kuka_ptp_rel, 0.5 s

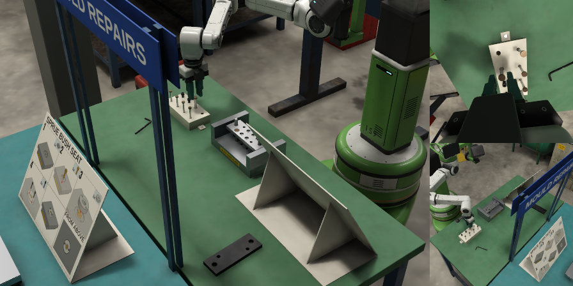R joints 74 91 -95 121 89 -85 -46, 763 -176 956, 0 1 -100, 100 5 0, 26. Torso joints 405. Base. Camera 1597 1390 2103, -40 -68 -61, -85 52 -3

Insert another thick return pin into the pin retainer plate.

PTP_REL {A1 -0.13, A2 -0.39, A3 -0.45, A4 -0.25, A5 -0.52, A6 0.18, A7 -0.09}
GRIP(0.0)
